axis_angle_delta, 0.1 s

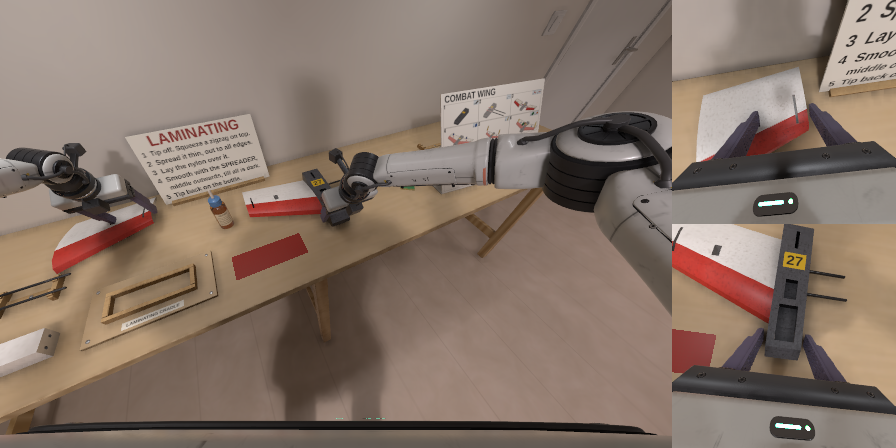R 620 -1 21, 43 21 -88, 44 -90 0, 74. L 605 598 31, 39 19 -90, 44 -90 0, 92. Base. Head 0 49. Camera 148 0 507, 66 0 -75, 0 -100 0

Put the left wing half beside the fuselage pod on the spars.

left position: 0.0 0.0 0.0; gripper: 7.9
head: -0.1 -0.1
